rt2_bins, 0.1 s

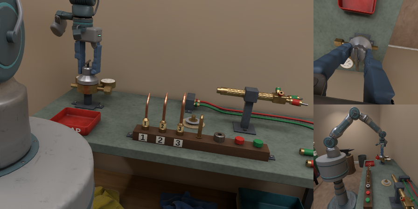R 630 -141 127, 1 0 -100, 50 87 0, 37. Camera -398 -164 404, 91 -22 -36, -20 -98 9

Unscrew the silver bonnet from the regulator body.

0 125 128 128 127 128 170 255
